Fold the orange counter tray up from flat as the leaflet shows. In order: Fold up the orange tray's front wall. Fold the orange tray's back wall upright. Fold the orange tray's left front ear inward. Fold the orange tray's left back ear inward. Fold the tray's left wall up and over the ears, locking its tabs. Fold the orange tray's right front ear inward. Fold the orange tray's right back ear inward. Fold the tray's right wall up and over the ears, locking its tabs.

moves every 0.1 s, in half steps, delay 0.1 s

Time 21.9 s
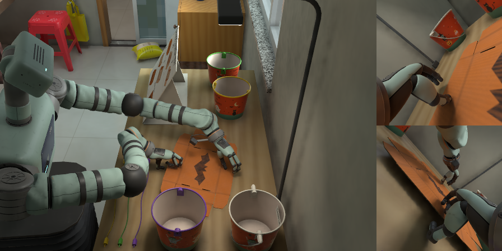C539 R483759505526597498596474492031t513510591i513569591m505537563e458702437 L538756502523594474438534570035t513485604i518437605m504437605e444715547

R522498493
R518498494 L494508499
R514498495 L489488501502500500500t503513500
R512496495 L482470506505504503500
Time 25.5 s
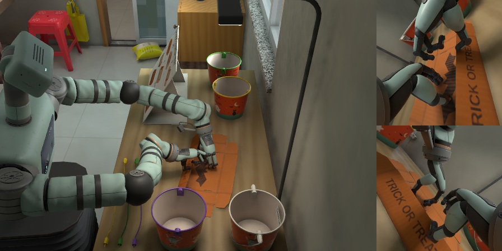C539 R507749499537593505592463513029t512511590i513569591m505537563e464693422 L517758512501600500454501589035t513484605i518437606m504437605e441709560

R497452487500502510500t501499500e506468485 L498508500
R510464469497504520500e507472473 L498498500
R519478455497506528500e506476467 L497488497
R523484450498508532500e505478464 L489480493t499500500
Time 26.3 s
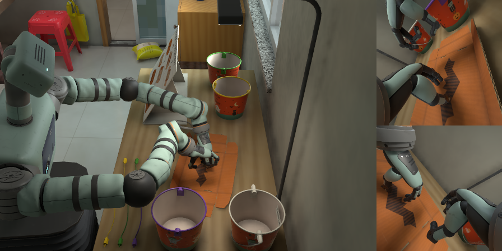C539 R514739484504600501600495506030t512510591i513569591m505537563e466683411 L513754509500600500455500589034t512484605i518436606m504437606e439708564

R571534479499500512500 L476514488
R560532484498500508500 L487518493
R542522488 L495518497
R520510493500500500500 L496510499
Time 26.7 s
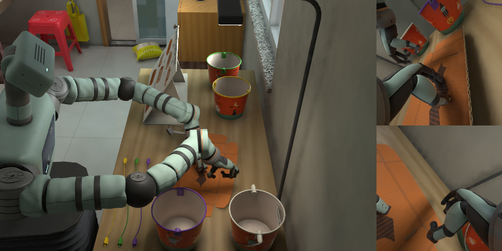C539 R530746479491600499600509505030t512510591i513569591m505537563e465689418 L507758506500600500454500589035t513484605i518437606m504437606e436710567

Li500499500m500499500
hold
Lm500499500
Li501499500
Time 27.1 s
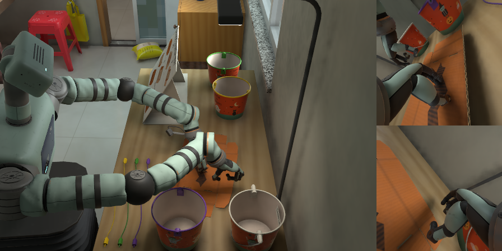C539 R532747478491600499599509505030t512510591i513569591m505537563e465691420 L507758506501600500454501589034t512484604i517437605m503437605e436710566

hold
R496498499 Lm500498500
hold
hold
Lt501501500
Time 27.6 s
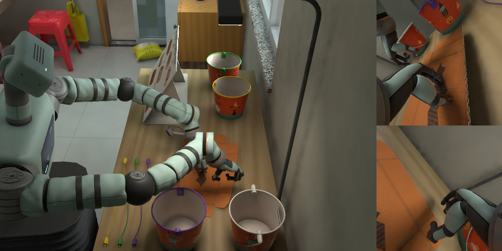C539 R532747478491600499600509504030t512510591i513569591m505537563e465691420 L507758506500600500454500589035t512484604i518437605m503436605e437710566

Li501499500
hold
R499510498
R503530497 Lt502501501
R505544495500498500500 Lm500500501
R505546497
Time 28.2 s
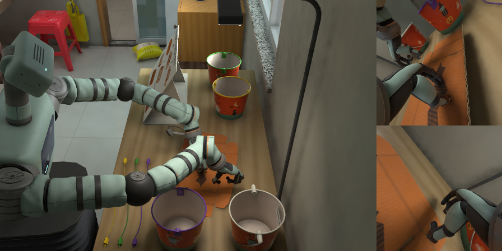C539 R533752478491600499599509505030t512510591i513569591m505537563e465693421 L507758506500600500454500589035t512484604i518437605m503436605e437710566

R503538497
R499526498 Li500500501
R494516499
R489508501 Li499500500
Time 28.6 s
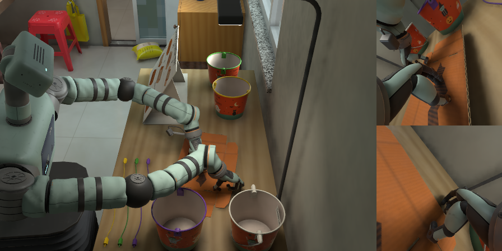C539 R533760478491600499599509505030t512510591i513569591m505537563e463698424 L507758506500600500454500589035t512485605i519437605m503437605e437710566

R485502502 Li499500500
R482498500
R482494500502500500500
R481488501i500498500
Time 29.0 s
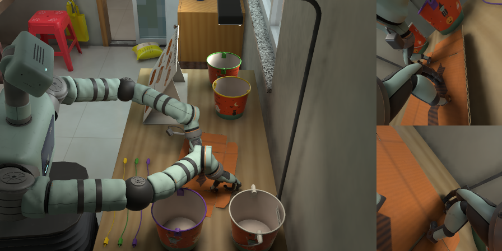C539 R530761478491600499599509505031t512510591i513571591m505537563e463698422 L507758506500600500454500589035t512485605i518437605m503437605e437710566

R483478502500500498500e505482489
R481466503 Lt503501500
R474462504i500497500
R469466507 Lm500499500
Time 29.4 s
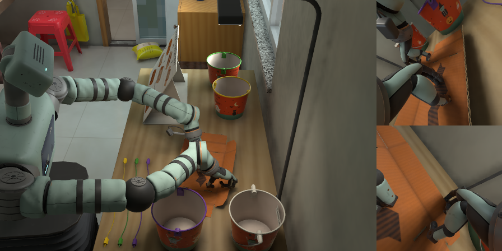C539 R527756479492600500600508505031t512510591i513571592m505537563e465695418 L507758506500600500454500589035t512485605i518437605m503437605e436710566

R465472508500500498500i500495500
R459480506
R457488508i500495499
R457498508499500498500 Li499500500
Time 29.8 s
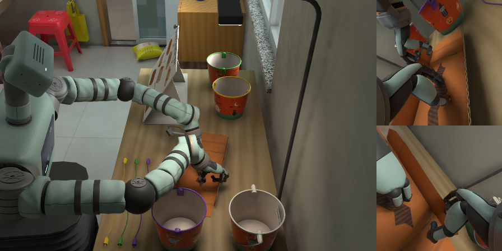C539 R519751481493600500600507505030t512510591i513570592m505537563e466691413 L507758506500600500454500589035t512485604i518437605m503437605e436710566

R461506507i500495499
R466510506
R474510504i500496499
R484508504
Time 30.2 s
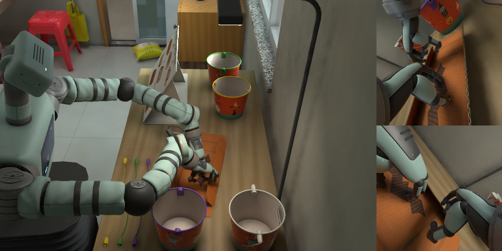C539 R511753482495600500600505505030t512510591i513568592m505537563e466691412 L507758506500600500454500589035t512485604i517437605m503437605e436710566

R493500502i500497499 Lt504500500
R500486500
R505470497 L500496502
R507458496 L499470504500498500500
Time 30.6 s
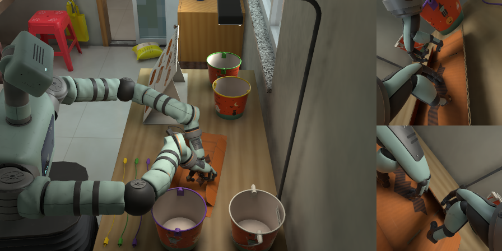C539 R510752483495600500600505505029t512510591i513567591m505537563e466691412 L507758506500600500454500589036t514485604i517437605m503437605e436710566

R513454497501502496500i499500500 L500446515498492500500t499500500
R522454501500508492500i500503500 L502440533497482497500t497500500i501500500
R534464504499516487500i500503501 L504448550493474494500m500501500
R546476507498524483500 L503456561491468494500
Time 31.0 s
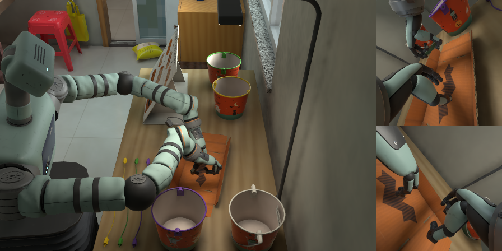C539 R515743483498600500600502501029t512510591i513567591m505537563e466686412 L508748511502600498446503584036t514485604i517437605m503436605e435706571

R549486508499526481500 L505462563493468494500
R545488509499524479500 L504466557493468494500
R538488505498520483500 L499472545494468492500
R530490503499516487500 L494480533496466491500
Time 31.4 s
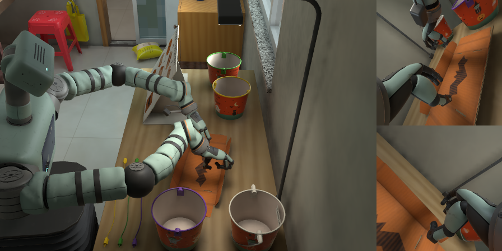C539 R526740485511599498598488483030t512510591i513569592m505537563e465686422 L509740525508599493427511567036t513485604i518437605m503437605e427701580

R518492502499510489500 L492486525497468489500
R506496500500504494500 L489490520497468489500
L487490519497468489500
L487492519497468489500
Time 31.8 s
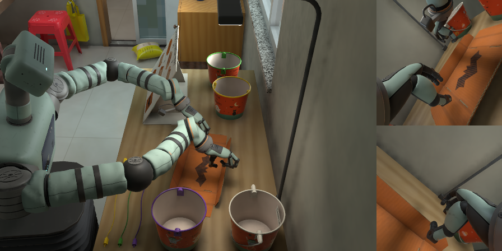C539 R530739486517599496596483476030t512510591i513569592m505537563e463687428 L508737531518598493413519546036t513485604i518437605m503437605e420699586

L489492518497468489500
L489490518497468489500
L487492517497468489500
L487492517497468489500e486512505
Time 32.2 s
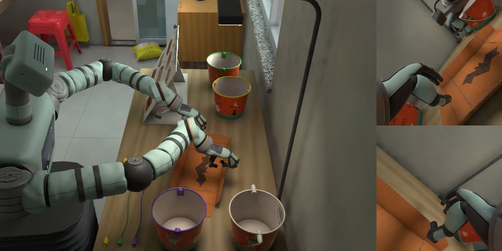C539 R530739486517598496596483476030t512510591i513569592m505537563e463687428 L506736536528596496407528524035t513485604i518437605m503437605e414701589

Re499496506 L489490518497470489500
R497496497 L490490516496474491500
L491492510496478493500
L494494509498482493500
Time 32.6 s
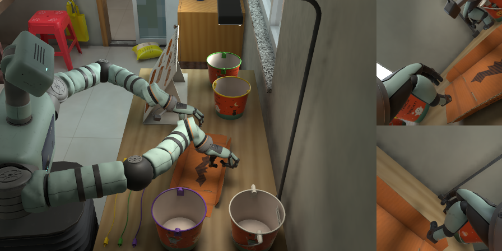C539 R530739486517598496596483476030t512510591i513569592m505537563e463686428 L504734540535594500406535502035t513485604i518437605m503437605e411703590

L495496505499488496500
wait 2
L499496498
Rt501498503i500503504m500500503
Rt503493509i500509510m499501517
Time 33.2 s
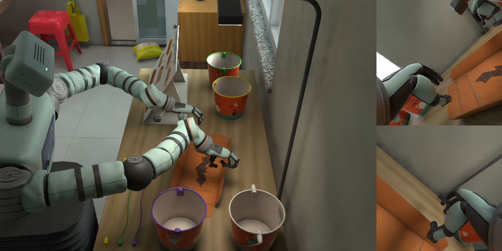C539 R530739486517598496596483476030t512510591i513569592m505537563e463686428 L504734541538593502408538495035t513485604i518437605m503437605e410705590

Rt501487512i503516512m498519535
Rt498483509i504514508m498546537
Rt500487505i504510503m499546525
Rt500492501m500535508
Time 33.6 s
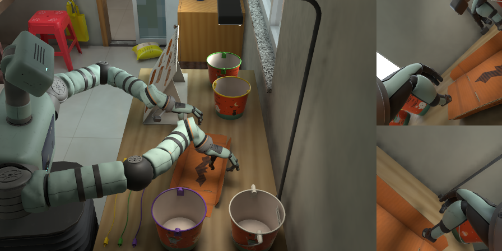C539 R530739486517598496596483476068t513495603i516586604m503564603e463686428 L504734541538593502408538495035t513485604i518437605m503437605e410705590

Rt500497500m500517500
hold
R497500497t499503501i500494501m500497500 Lt500502500i500497500m500497500
R497512497t500504501i500492501m500495500 Lt500508500i500491500m500491500
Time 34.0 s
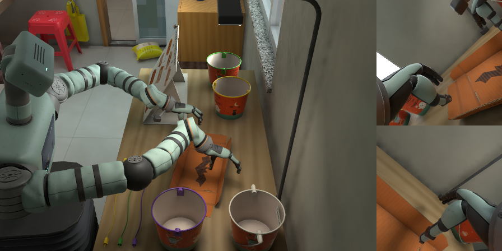C539 R530739486517598496596483476081t513490603i517589604m503589605e463686428 L504734541538593502408538495036t513485604i518437605m503437605e410705590

R494526499t500504501i500493501m500495500 Lt500513500i500486500m500486500
R492532498t500506500i501495500m500495500 Lt500517500i500483500m500483500
R493534496t500505500i500495500m500495500 Lt500518499i500484499m500482500
R495534497t500505500i500495500m500495500 Lt500514499i500488499m500487500
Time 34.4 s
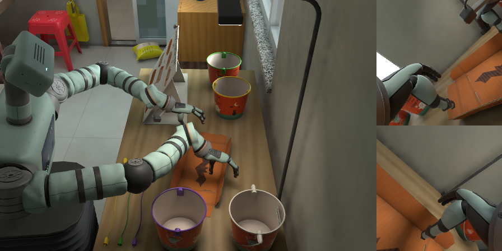C539 R529746486517599496596483476072t513496605i518579605m503582605e463689429 L504734541538593502407538495067t513500605i518420606m503421606e410705590

R494528499t500505500i500495500m500495500
R492516498500500500500t500505500i500495500m500495500
Rt500505500i500495500m500495500
R497496497t500505500i500495500m500495500
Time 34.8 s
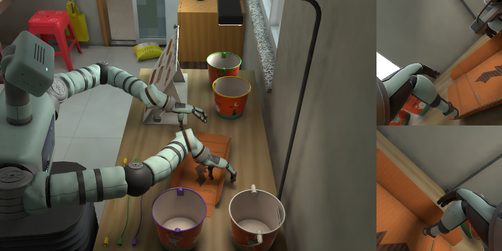C539 R529751486517598496596483476060t513502604i518573605m503576605e462693429 L504734541538593502408538495081t513510603i518413605m503411606e410705590

Rt500505500i500495500m500495500
R494496499t500505500i500495500m500495500
Rt500505500i500495500m500495500
Rt500505500i500495500m500495500
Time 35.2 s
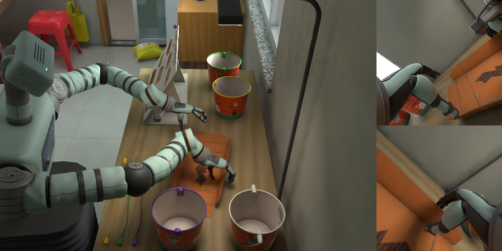C539 R528751486517598496596483476048t513508605i517567605m503570605e462693429 L504734541538593502408538495081t513510603i518413605m503411606e410705590

R496496499t500505500i500495500m500495500
R494496499t500504500i500495500m500495500
Rt500504500i500495500m500495500
Rt500504500i500495500m500495500
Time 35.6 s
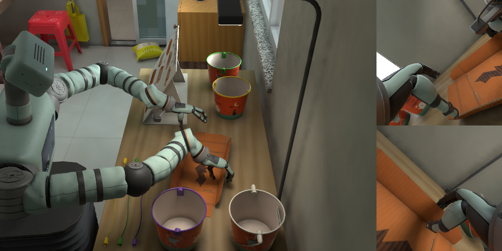C539 R528751486517598496596483476037t513513605i517561605m503564605e462693429 L504734541538593502408538495081t513510603i518413605m503411606e410705590

R497496497t500504500i500495500m500495500
R495496497t500504500i500495500m500495500
Rt500505500i500495500m500495500
R496496499t500505500i500495500m500495500
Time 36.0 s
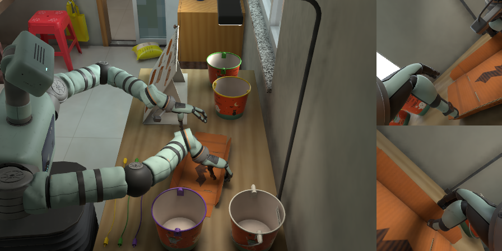C539 R528751486517598496596483476026t513517605i517555605m503558605e462693429 L504734541538593502408538495081t513510603i518413605m503411606e410705590

R496496499t500505500i500495500m500495500
Rt500505500i500494500m500495500
R495496497t499505500i500494500m500495500
Rt499505500i500494500m500495500
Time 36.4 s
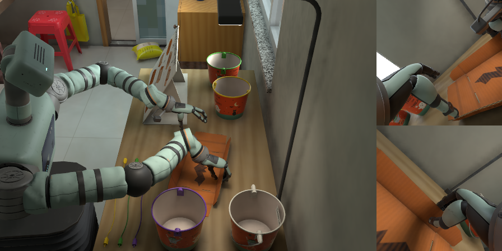C539 R527751486517598496596483476015t513523605i517549606m504552605e462693429 L504734541538593502408538495081t513510603i518413605m503411606e410705590

Rt500505500i500494500m500495500
R496498499t500505500m500495500
Rt500506500m500494500
Rt501506498i500494498m500498499
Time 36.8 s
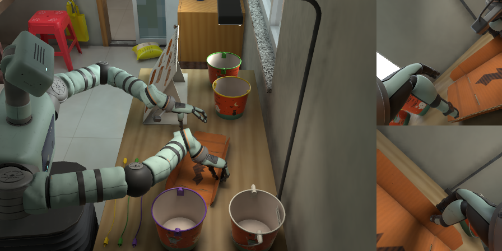C539 R527751486517598496596483476005t512528605i518545606m504546606e463693429 L504734541538593502408538495081t513510603i518413605m503411606e410705590

Rt502518493i499485494m500496497
R497498497t504529486i498478489m500493495
Rt504531483i497478488m501492495
Rt504530484m501492495
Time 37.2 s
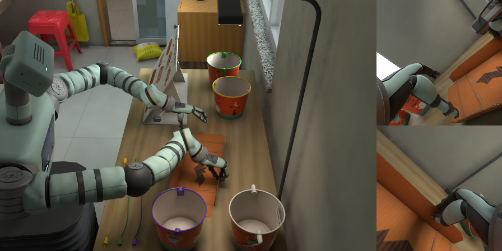C539 R527751486517599496596483476000t513532604i518540605m503542604e463693429 L504734541538593502408538495081t513510603i518413605m503411606e410705590

hold
hold
Rm500492496
hold
hold
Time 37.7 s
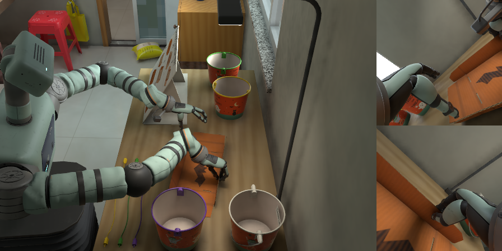C539 R527751486517599496596483476000t512532604i518540605m505542604e463693429 L504734541538593502408538495081t513510603i518413605m503411606e410705590

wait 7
Rt505529485m499491495
hold
hold
hold
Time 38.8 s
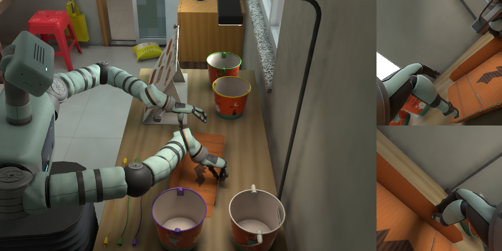C539 R527751486517599496596483476000t513532604i518540605m504542604e463693429 L504734541538593502408538495081t513510603i518413605m503411606e410705590

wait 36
Rm501490494
hold
hold
hold
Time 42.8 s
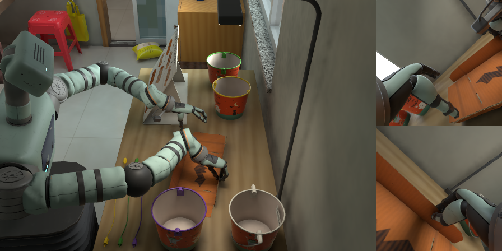C539 R527751486517599496596483476000t513532604i518540605m504542604e463693429 L504734541538593502408538495081t513510603i518413605m503411606e410705590

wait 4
R497502497 L494512517501496494500
R496506499499500498500 L489530534502496490500
R496508499499500496500 L489548526501498494500
R496512499 L495556511500498498500
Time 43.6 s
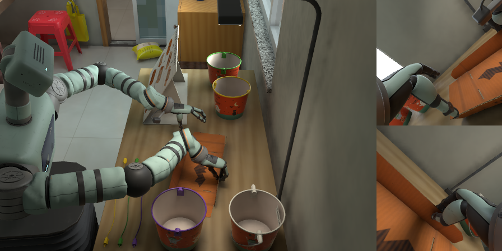C539 R527751486517598496595482476000t513532604i518540605m505542604e462693429 L503738545541591503409541494081t513510603i518413605m503411606e407707591

R499512498 L505556503
R499512498500500500500 L515546500
L529518499
L541490500
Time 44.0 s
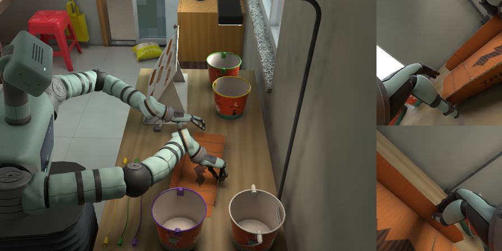C539 R527751486519598496595480476000t513532604i518540605m505542604e462693429 L504750547542591503409542493081t513510603i518413605m503411606e405714589

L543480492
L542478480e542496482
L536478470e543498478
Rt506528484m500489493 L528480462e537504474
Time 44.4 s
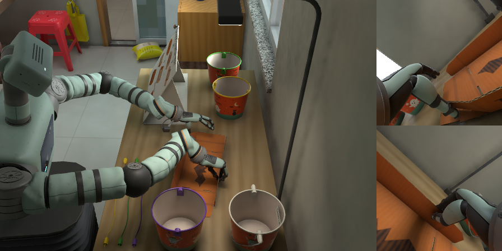C539 R527751486519598496595480476000t512532604i518540605m505542604e462693429 L513747545542591503409542493081t513511603i518413605m503411606e413714585

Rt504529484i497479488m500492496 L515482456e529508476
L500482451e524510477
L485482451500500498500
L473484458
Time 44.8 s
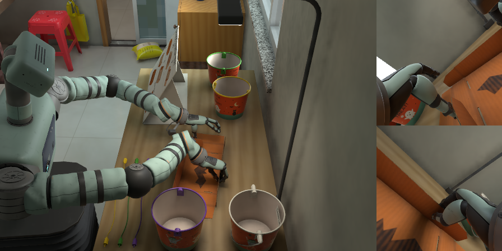C539 R527754486519598495595481476000t512533603i518541605m506543605e462694429 L517744536542591503409542493081t512511603i518413605m503411606e419716580

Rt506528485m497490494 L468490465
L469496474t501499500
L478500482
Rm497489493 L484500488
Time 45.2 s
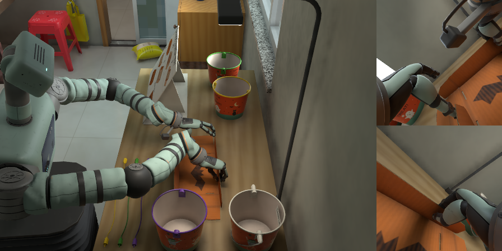C539 R527753486519598495595481476000t511533603i518540605m507543605e462694429 L511742529542591504410542493081t512510603i518413605m503411606e419718579

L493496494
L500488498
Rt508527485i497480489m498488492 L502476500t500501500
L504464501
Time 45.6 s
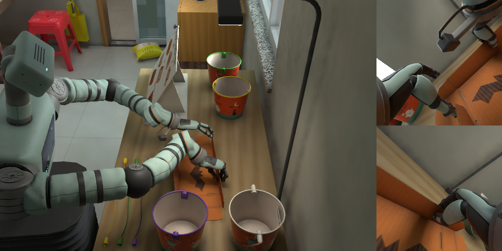C539 R527753486519598495595481476000t511533603i518540605m507544605e462694429 L510742528542591503410542493081t513510603i518413605m503411606e419719579

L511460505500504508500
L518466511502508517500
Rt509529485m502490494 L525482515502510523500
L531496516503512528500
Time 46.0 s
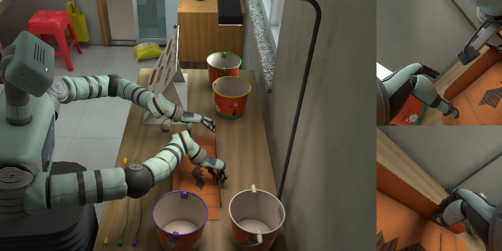C539 R527753486519598496595481476000t510533603i518539605m502543604e462694429 L512735529536593503407536496081t513511603i518413605m503411606e422713580

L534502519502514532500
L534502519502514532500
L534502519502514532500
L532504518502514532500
